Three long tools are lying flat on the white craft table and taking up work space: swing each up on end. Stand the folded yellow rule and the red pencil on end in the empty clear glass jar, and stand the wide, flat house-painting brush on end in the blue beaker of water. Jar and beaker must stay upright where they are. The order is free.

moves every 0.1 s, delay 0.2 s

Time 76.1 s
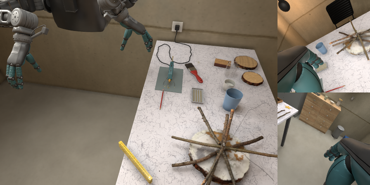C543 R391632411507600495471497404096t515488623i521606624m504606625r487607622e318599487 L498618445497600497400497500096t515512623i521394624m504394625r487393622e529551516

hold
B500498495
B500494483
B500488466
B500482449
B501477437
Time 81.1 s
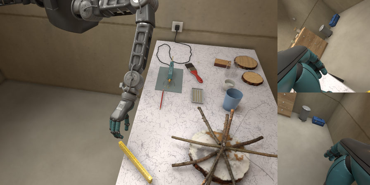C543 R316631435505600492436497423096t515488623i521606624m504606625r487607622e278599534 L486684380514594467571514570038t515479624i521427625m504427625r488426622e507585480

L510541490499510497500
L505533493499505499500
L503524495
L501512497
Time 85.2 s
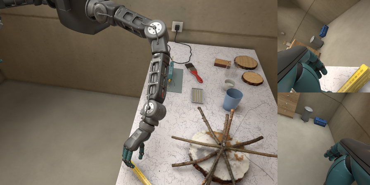C543 R334631432504600492436497423096t515488623i521606624m504606625r487607622e297599530 L498700357509593464582514556038t515479624i521427625m504427625r488426622e520616464

L500504499
hold
L500500500
hold
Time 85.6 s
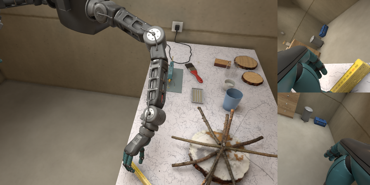C543 R334631432504600492436497423096t515488623i521606624m504606625r487607622e297599530 L498704357509593463582514555038t515479624i521427625m504427625r488426622e519618464

L500504500
L500511500
L500517500500499500500
L500519500
L500519500
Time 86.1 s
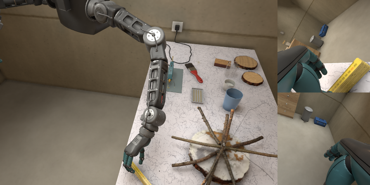C543 R334632432504600492436497423096t515488623i521606624m504606625r487607622e297599530 L498706356509593463582514556038t515479624i521427625m504427625r488426622e519621463

L500518500
L500514500
L500507500
hold
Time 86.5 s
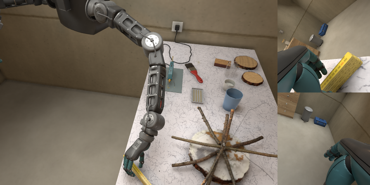C543 R334631432504600492436497423096t515488623i521606624m504606625r487607622e297599530 L498713357509593463581514556038t515479624i521427625m504427625r488426622e517626463

hold
hold
L500500500500500501500t500496500i500504500m500505500r500505500
hold
Li500505500m500505500r500505500
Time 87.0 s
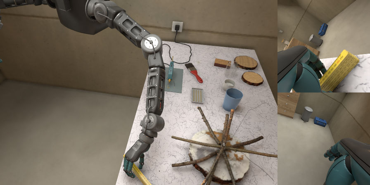C543 R334631432504600492436497423096t515488623i521606624m504606625r487607622e297599530 L498715357509593463582514556038t515479624i521427625m504427625r488426622e516628463

Lt500497500i500505500m500505500r500505500
Li500505500m500505500r500505500
Lt500497500i500505500m500505500r500505500
Lt500497500i500505500m500505500r500505500
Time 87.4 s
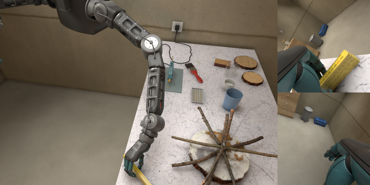C543 R334631432504600492436497423096t515488623i521606624m504606625r487607622e297599530 L498715356508593463581515556026t515475624i521433625m504434625r488434622e516628463

Lt499497500i500505500m500505500r500505500
Lt499497500i500505500m500505500r500505500
Lt500496500i500505500m500505500r500505500
Lt500501500i500505500m500501500r500506500
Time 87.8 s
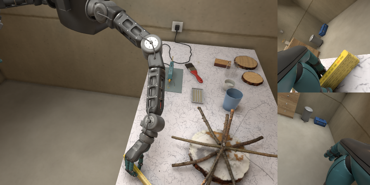C543 R334631432504600492436497423096t515488623i521606624m504606625r487607622e297599530 L498715356508593463581515556017t515471624i521440625m504440626r488440622e516628463

Lt501492498i500504498m500503498r500502499
Lt502475491i499512494m500507496r500504498
Lt505460482i499519491m501511495r501506498
L500499500t505458478i499522489m501512494r501505498
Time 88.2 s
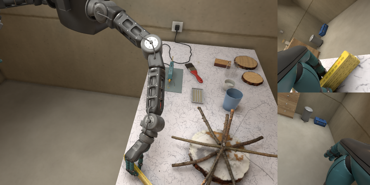C543 R334631432504600492436497423096t515488623i521606624m504606625r487607622e297599530 L498714356508593463581515556014t515472624i521443626m504443625r487444622e516628463

L500492500t505458478i496522489r501506498
L501483501i495522489
L504468503502502498500t503459479i498524488m500512494
L507457506505505497500t503460479
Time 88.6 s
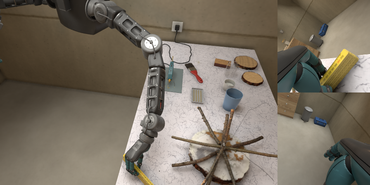C543 R334632432504600492436497423096t515488623i521606624m504606625r487607622e297599530 L498714357508593463581515556011t517469624i521443625m505444625r488445621e516627463

L512449511508509495500
L516449517510511494500
L522451523511512493500
L526454527512513493500
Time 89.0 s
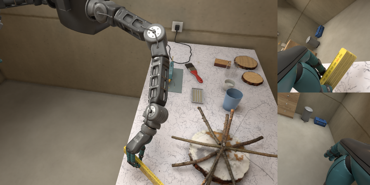C543 R334631432504600492436497423096t515488623i521606624m504606625r487607622e297599530 L501696360510595469586507550010t517469624i521442625m503444624r488446621e522609465

L530459531513513493500
L532464533514514492500t502460479i498525488
L534469535514514492500
L534473535514515492500
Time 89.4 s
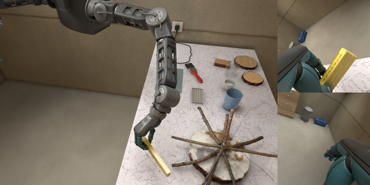C543 R334631432505600492436497423096t515488623i521606624m504606625r487607622e297599530 L510680370515597480593493536010t517469624i521442625m503444624r488446621e523597467

L533476535514515492500
L532478534514514492500
L532479534514514492500t501460479
L532482535514514492500
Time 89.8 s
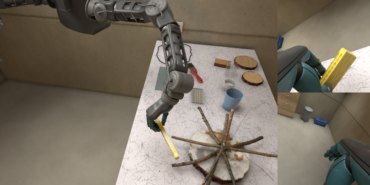C543 R334632432505600492436497423096t515488623i521606624m504606625r487607622e297599530 L524669384523597495596478515010t517468624i521442625m503444624r488446621e523588469

L532483534514515492500e498490503
L532485534514515492500e499492503
L532487534514515492500
L532487534514514492500
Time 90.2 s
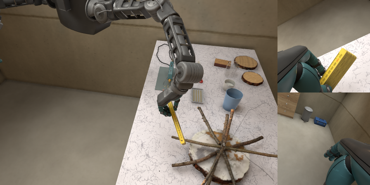C543 R334631432504600492436497423096t515488623i521606624m504606625r487607622e297599530 L537661398534594506594466491010t517468624i521442625m503444625r488446621e522583471

L531488535514514492500
L531490535514514492500t500460479
L531491535513514492500
L532491535513514492500
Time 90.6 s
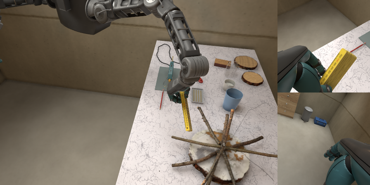C543 R334631432504600492436497423096t515488623i521606624m504606625r487607622e297599530 L552655414548586516584460463010t516469624i521442625m503444625r488446621e521577472

L532492535513514492500
L532493536514514492500
L532493536514514491500
L532493537513514491500
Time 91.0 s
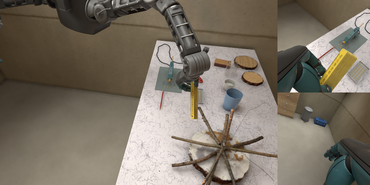C543 R334632432505600492436497423096t515488623i521606624m504606625r487607622e297599530 L565652428561577520570460441010t516469624i521442625m503444625r488445622e519571475

L533493537513514492500
L533493538513514492500
L534494539513514492500
L535495541513514492500
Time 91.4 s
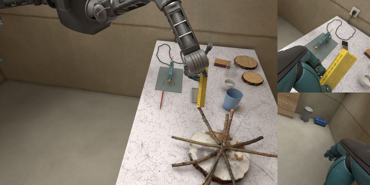C543 R334631432504600492436497423096t515488623i521606624m504606625r487607622e297599530 L579649443573565520552466422010t516469624i521443625m503444625r488445622e517565477

L537496542513514492500
L538496543513514492500
L538497544513514492500e499497502
L539498545513513493500
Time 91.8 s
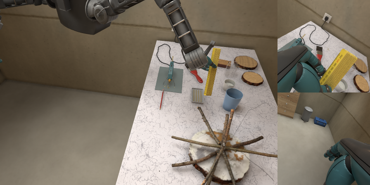C543 R334631432505600492436497423096t515488623i521606624m504606625r487607622e297599530 L594647459584553515531476408010t516469624i521443625m503444625r488445622e515561478

L541500544512513493500t500460479r501505498
L543501541511512493500
L542503535509511494500
L541505528508509495500
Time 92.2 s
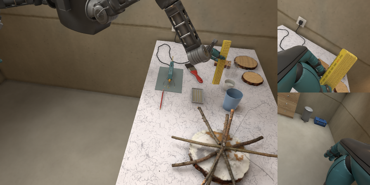C543 R334632432505600492436497423096t515488623i521606624m504606625r487607622e297599530 L610646476591542507511491401010t515469624i521443625m503444625r488445622e515563477

L534506518505505496500
L525506509502502498500
L513504503
hold
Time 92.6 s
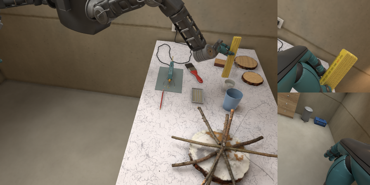C543 R334632432505600492436497423096t515488623i521606624m504606625r487607622e297599530 L624647485593536501501500400010t515469624i521443625m503444625r488445622e518570475

hold
hold
B499503505
B495511519
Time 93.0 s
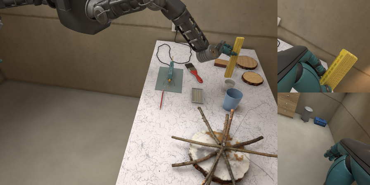C543 R334631432504600492436497423096t515488623i521606624m504606625r487607622e297599530 L628648486593536501501500400010t515469624i521443625m503444625r488445622e520572475

B490523538
B487533553
B486538560
Lt499460479 B488535555
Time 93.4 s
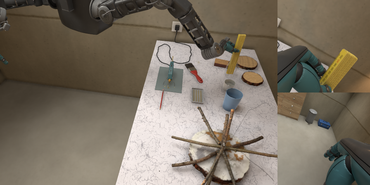C543 R348631426505600493441497419096t515488623i521606624m504606625r487607622e303599524 L637649500593536507508500400010t515469624i521443625m503444625r488445622e528572479

B492527542
B497514522
L497502499
hold
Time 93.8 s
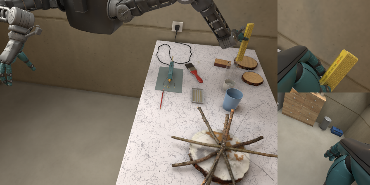C543 R382632415506600494453497412096t515488623i521606624m504606625r487607622e324599504 L658647528591536520521500402011t514469624i521443625m503444625r488444622e553572493

hold
hold
hold
hold
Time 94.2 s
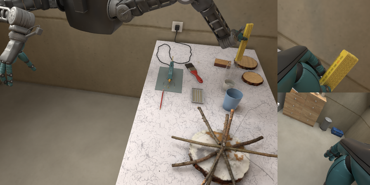C543 R381632415506600494453497412096t515488623i521606624m504606625r487607622e325599503 L657648528591536520521500402011t514469624i521443625m503444625r488444622e554572495

hold
L498502508
L497504515
L495507520501500500500
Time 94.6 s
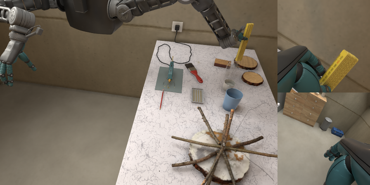C543 R382631414506600494453497412096t515488623i521606624m504606625r487607622e325599503 L657648529591536520521500402011t514469624i521443625m503444625r488444622e554572495

L495510518503500500500
L496515509505500500500
L498519499507500499500
L499521493506500499500
